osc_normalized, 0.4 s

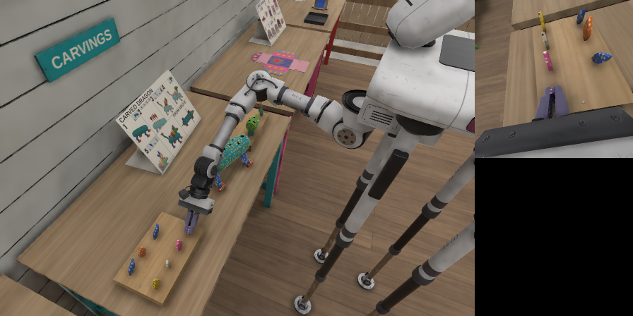R 599 456 67, -10 68 -73, 99 15 0, 7. Base. Camera 217 803 933, 34 -60 -72, -86 -51 2

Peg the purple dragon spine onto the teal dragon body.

[0.002, 0.000, 0.087, 0.000, 0.000, 0.000, 0.99, 0.000, 0.000, 0.000]
